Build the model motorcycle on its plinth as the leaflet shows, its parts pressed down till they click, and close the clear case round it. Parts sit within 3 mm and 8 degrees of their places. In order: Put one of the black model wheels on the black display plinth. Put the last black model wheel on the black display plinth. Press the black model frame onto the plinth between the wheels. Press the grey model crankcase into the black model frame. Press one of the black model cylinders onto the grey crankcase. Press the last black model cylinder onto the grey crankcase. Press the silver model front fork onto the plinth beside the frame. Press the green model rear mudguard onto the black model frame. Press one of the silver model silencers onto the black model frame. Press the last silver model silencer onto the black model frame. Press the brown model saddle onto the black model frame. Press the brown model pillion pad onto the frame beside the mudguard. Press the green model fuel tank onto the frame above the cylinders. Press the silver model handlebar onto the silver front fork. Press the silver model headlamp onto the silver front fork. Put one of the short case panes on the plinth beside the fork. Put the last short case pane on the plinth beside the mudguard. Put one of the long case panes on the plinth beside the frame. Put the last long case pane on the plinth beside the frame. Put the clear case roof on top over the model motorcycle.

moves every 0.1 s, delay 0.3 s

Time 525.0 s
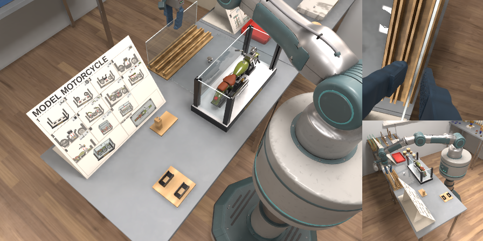C556 R485707509500600500422500563026e536615432

R500498498500500500474
hold
R501498498
hold
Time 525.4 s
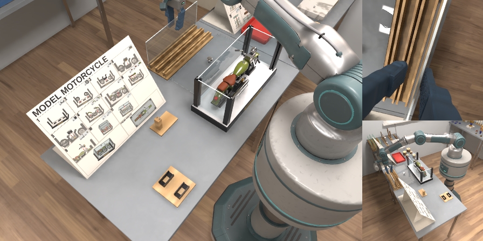C556 R486707508500600500422500563026e536613432

hold
hold
hold
hold
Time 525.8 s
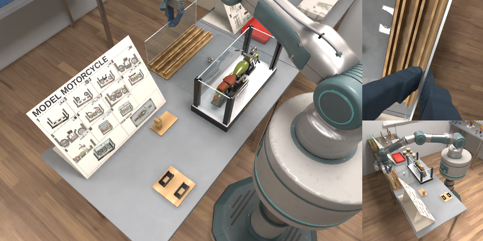C556 R486707508500600500422500563003e536613432

hold
hold
R500499498
R500499497
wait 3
R501494498
R501490498
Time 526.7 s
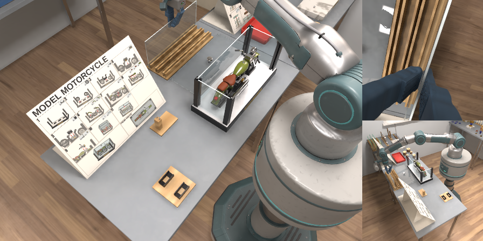C556 R486707508500600500422500563003e536613432

R501486498
R501487498
R501491498
R500495498
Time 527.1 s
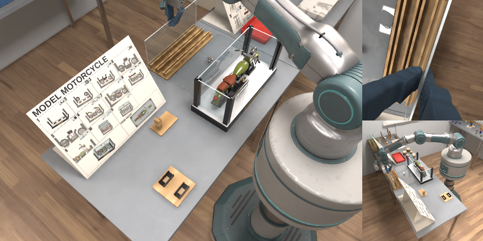C556 R486705508500600500422500563003e536611432

hold
hold
R501485498
R503472496
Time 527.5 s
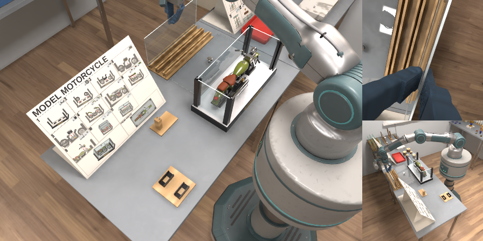C556 R486702507500600500422500563003e537610432

R511464488
R520465479
R528466471
R534470465
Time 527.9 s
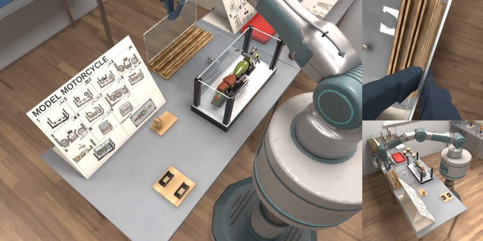C556 R487696507500600500422500563003e537605431

R536472462
R537470462
R536468462
R536467463
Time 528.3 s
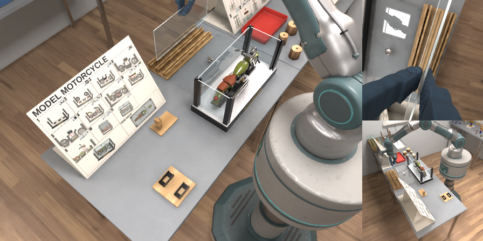C556 R499683494499600501422499563003e544580423

R536467463
R536467463
R536467463500500500500
R537469463
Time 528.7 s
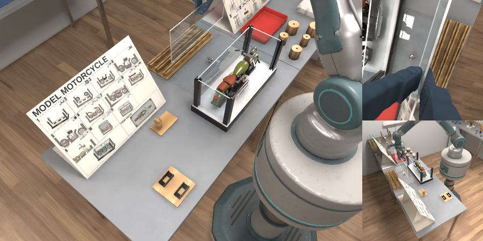C556 R515670479499600501422499563003e555558410

R538474461
R539481459
R540488458
R541492458
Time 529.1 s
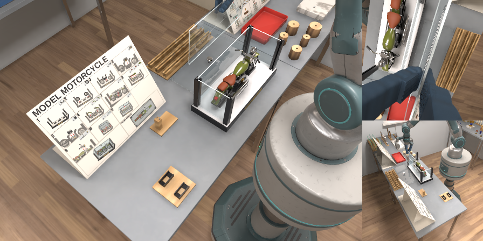C556 R531658463499600502422498563003e567543394

R542495458
R541497458
R535500464
R528503472
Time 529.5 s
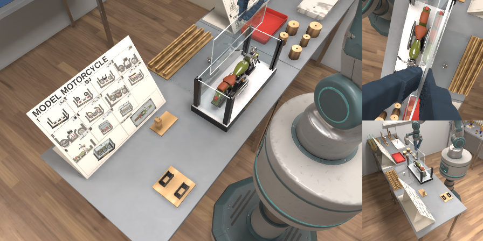C556 R548654445499600502422498563003e579534377

R517509483
R508514492
R502511497
hold
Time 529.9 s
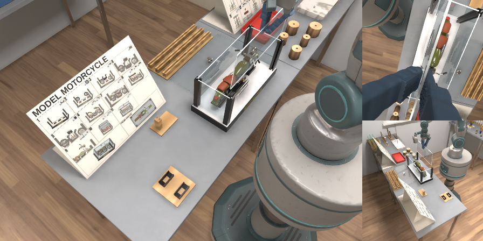C556 R562655431499600502422498563003e586530363

hold
hold
R501504500
R501510500
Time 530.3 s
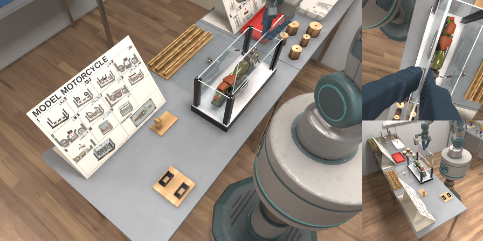C556 R563659431500600501422499563003e586530365

R500508500
R500501499
hold
hold
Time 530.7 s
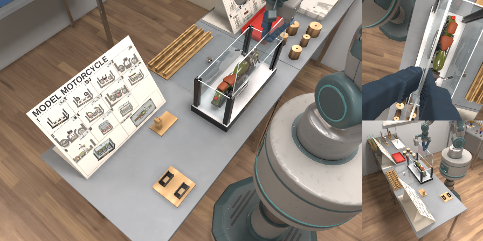C556 R563663431500600501422499563003e585531367

hold
hold
R500498500
hold
hold
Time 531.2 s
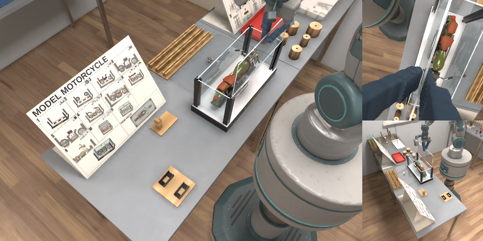C556 R563663431500600501422499563003e585531367

hold
R500502499
R500504499
R500503498
hold
